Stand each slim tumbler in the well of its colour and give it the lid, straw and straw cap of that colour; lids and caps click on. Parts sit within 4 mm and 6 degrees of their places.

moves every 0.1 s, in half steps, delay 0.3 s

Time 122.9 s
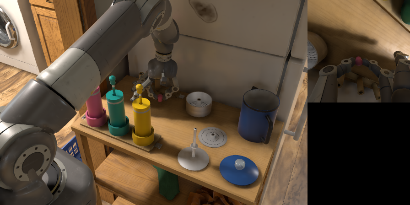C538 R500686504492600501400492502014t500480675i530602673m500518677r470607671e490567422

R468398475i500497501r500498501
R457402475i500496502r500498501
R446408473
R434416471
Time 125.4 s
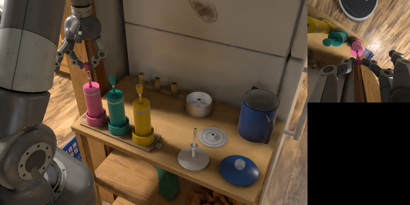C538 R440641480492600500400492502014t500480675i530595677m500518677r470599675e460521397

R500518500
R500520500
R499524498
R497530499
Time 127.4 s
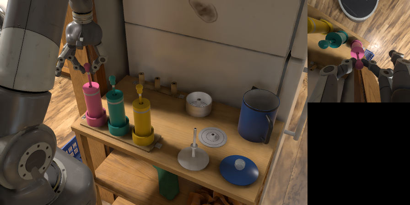C538 R440644480492600500400492502008t500483674i530595677m500515676r470599675e460522398

hold
hold
hold
R502502499t500518492m500472486
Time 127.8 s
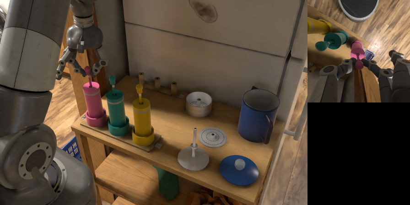C538 R440648480492600500400492502008t500483674i530595677m500515676r470599675e461523400

R500506500t500506498m500490497
R500504500t500499500m500501500
Rt500498500m500502500
Rt500497500m500503500
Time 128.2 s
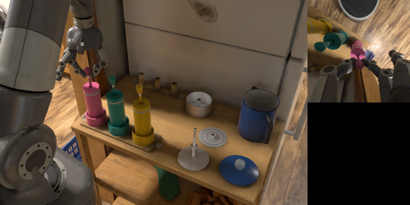C538 R440648480492600500400492502009t500483674i530595677m500515677r470599675e461523400

Rt500496500m500503500
Rt500485500i500515492m500514500r500512492
Rt500478501i500517491m500522501r500519488
Rt500476501i500517490m500524501r500520487
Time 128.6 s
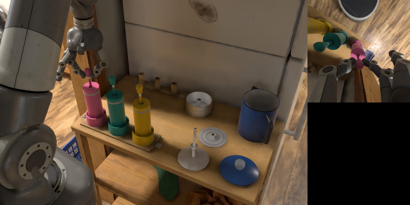C538 R440648480492600500400492502016t500479674i530595677m500519677r470599675e461523400

Ri500514490r500515489
Ri500511492r500508493
R500486500i500511491
R500470500r500505496
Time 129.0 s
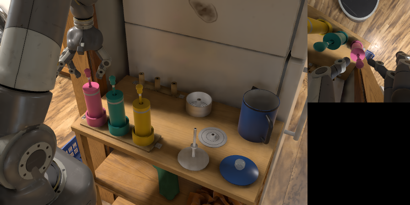C538 R440648480492600500400492502061t500457675i530613666m500542678r470619662e461523400

R499450498m500501500
R499436498i500502498
R502428499
R501430502i500501499
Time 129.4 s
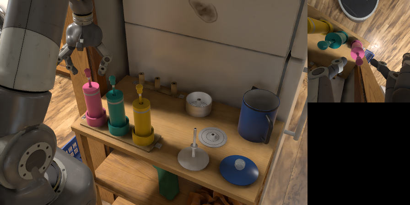C538 R440640480492600501400492502068t500453675i530624658m500545678r470624658e460521397

R500444500
R500458500
R500478500
hold
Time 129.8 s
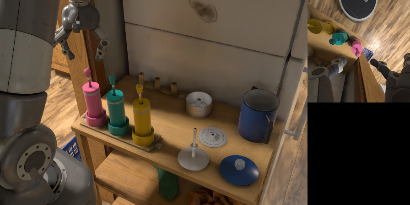C538 R440627480492600501400492502068t500453675i530624657m500545678r470625657e457517390

hold
hold
hold
R499518498t500507500m500492500
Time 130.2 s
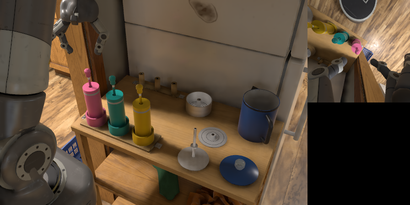C538 R440625480492600500400492502068t500453675i530624657m500545678r470625657e456516390

R499538496t500512500m500488500
R499548498m500488500
R499546498t500507500m500494500
R499528498t500507499i500498502m500489498r500497502
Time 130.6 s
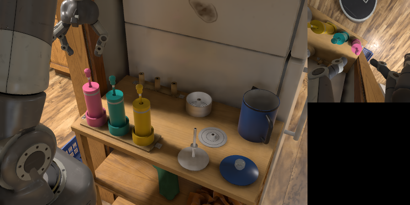C538 R440629479492600500400492502059t500457675i530624657m500540678r470625657e457517391

Rt500502500i500501500m500497500r500499500
Rt500502500m500496499
Rt500513497i500496503m500482495r500497503
R500504500t500503501i500499500m500497501r500502499
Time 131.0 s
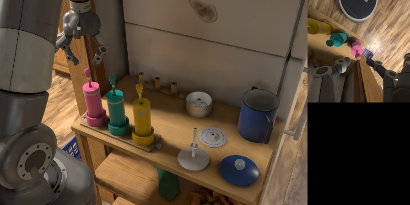C538 R440635479492600500400492502039t500466675i530624657m500529677r470622659e458518393

R501520502t500503501m500498502
R501538504t500501502m500501503
R501544504501500502500t500503501m500497501
R501536502t500505500m500495500
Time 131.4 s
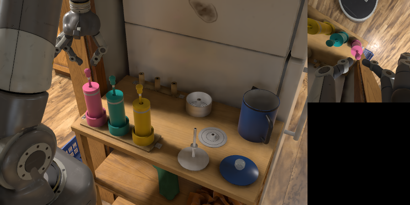C538 R439638479492600500400492502030t500471676i530619662m500524678r470625657e459519394

R500520500t500505500m500494500
Rt500505500m500494500
Rt500505500m500494500
Rt500505498i500505495m500491496r500499501
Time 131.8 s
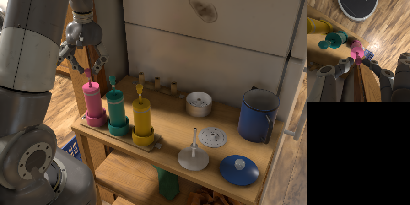C538 R440644480491600500400491502021t500475676i530619662m500519678r470625657e461522398

Rt500516493i500502498m500476488r500496503
Rt500525488i500498501m500462478r500492507
Rt500528487i500495504m500461477
Ri500495504m500460477r500492506
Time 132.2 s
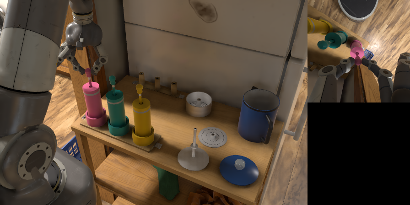C538 R439644480491600500400491502015t500477676i530618663m500516678r470622659e460522398

Ri500496502r500492506
Ri500497502r500492506
Rr500492505
R500498500494500502500i500494504r500492505
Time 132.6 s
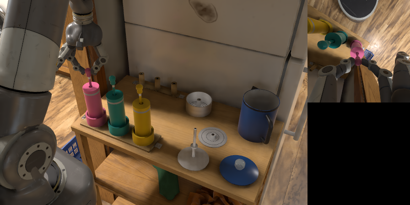C538 R439644480491600500400491502014t500478675i530611668m500516677r470614666e460522398

R503496501491500503500i500495503r500496503
R504498505i500497502r500495503
R504498505
Ri500499501r500499500
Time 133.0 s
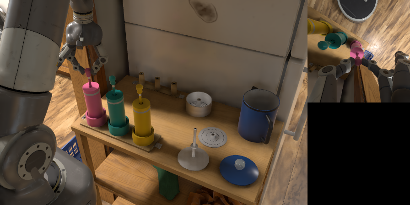C538 R440644480489599496401489502014t500478675i530605672m500516677r470606671e461523399

Ri500499500r500499500
Ri500501499r500498501
Ri500503498r500496502
hold
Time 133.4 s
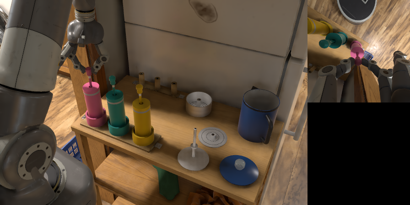C538 R440644481489599496401489502014t500478675i530605672m500516677r470603673e462523400

R496498499
R493498498r500497501
hold
hold
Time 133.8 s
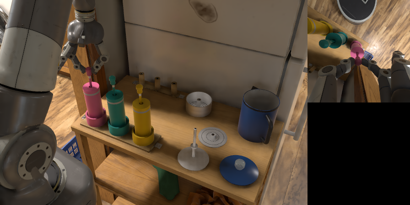C538 R440644481489599496401489502014t500478675i530606672m500516677r470599675e462523400

R500500500r500497501
hold
Rt500520491i500501499m500469484r500499501
R500504500t500507498m500489496r500501500
R500508500t500499500i500501500m500501500r500502499
Rt500498500i500502499m500502500
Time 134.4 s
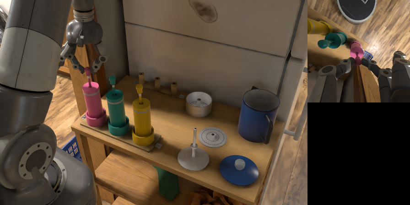C538 R439644480489599496401490502014t500478675i530606671m500516677r470595676e461523400

Rt500497500m500503500
Rt500496500m500503500
Rt500490500i500509494m500512500r500514493
Ri500512491m500510500r500519489
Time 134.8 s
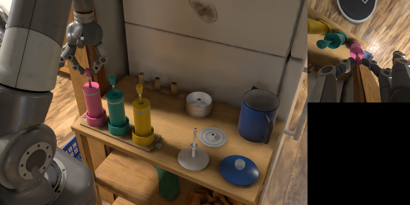C538 R439645481489599496401489502020t500475675i530606672m500519678r470597675e461523400

Rt500496500i500510493r500522486
Rr500515488
R500490500i500505496r500510492
R500476500i500506495r500505496
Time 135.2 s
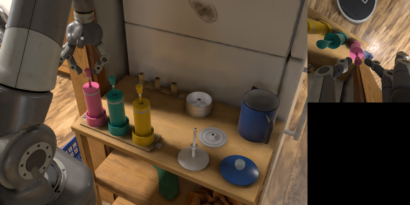C538 R439645480489599496401489502038t500467676i530614666m500529678r470614666e461524400

R500456500i500507494
R500438500i500506494r500504497
R500430500i500504496r500503497
R502428499r500502498
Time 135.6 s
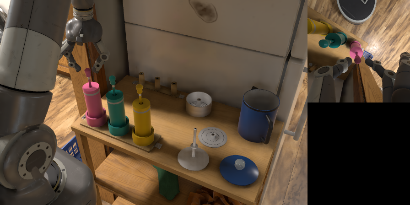C538 R439639481489599497401489502038t500468676i530620661m500529678r470622660e460522398

R500438500
R500454500
R500472500
hold
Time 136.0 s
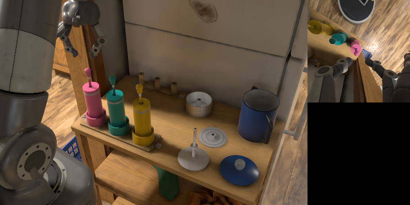C538 R439624480489599497401489502038t500468676i530624657m500529678r470624657e457518392

hold
hold
hold
hold
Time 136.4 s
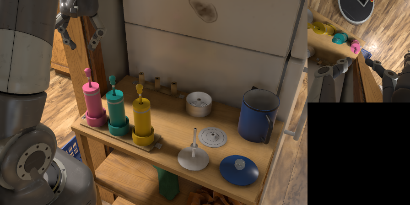C538 R439621480489599496401489502038t500468676i530624657m500529678r470625657e457517391

hold
hold
hold
hold
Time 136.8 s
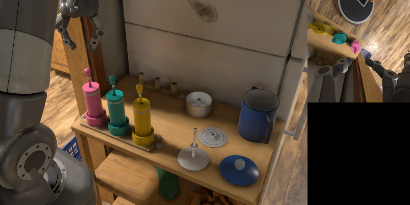C538 R439621481489599496401489502038t500468676i530624657m500529678r470625657e457517391

hold
hold
hold
hold
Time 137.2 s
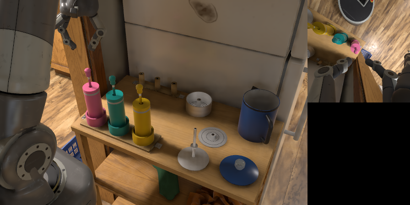C538 R439621481489599496401489502038t500468676i530624657m500529678r470625657e457517391

done
